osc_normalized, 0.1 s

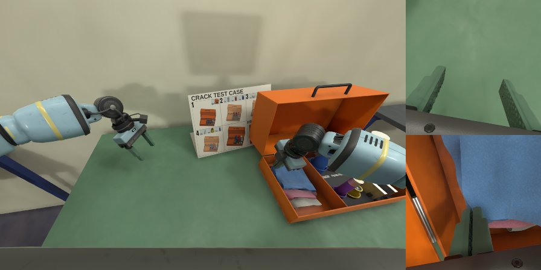R 481 -323 44, 16 3 -99, -97 -16 -16, 1. L 506 234 115, -10 -35 -93, -97 26 1, 70. Base. Head 0 44. Camera 148 0 550, 72 0 -70, 0 -100 0

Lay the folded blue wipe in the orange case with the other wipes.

[-0.003, 0.010, -0.004, 0.000, 0.000, 0.000, 1.00, 0.000, 0.000, 0.000, 0.000, 0.000, 0.000, -0.26, 0.000, 0.000, 0.000, 0.000, 0.000]
